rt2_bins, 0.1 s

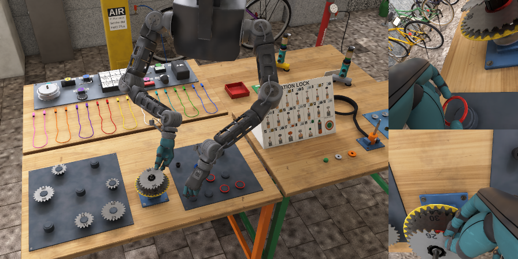R 630 -104 127, 96 -14 -23, -21 13 -97, 0, tips 15 43 123, 23 54 125, 6 55 125, -10 43 56. L 663 62 38, 1 0 -100, -90 43 -1, 23, tips 16 -20 107, 17 -72 108, 6 -44 64, -10 -42 57. Base. Camera 1690 255 1303, -74 -14 -65, -20 98 2

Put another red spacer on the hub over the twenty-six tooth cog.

0 128 128 128 128 128 128 254 128 128 128 128 128 128 128 128 128 128 128 128 128 128 128 128 128 128 233 128 128 128 128 128 128 128 128 128 128 128 128 128 128 128
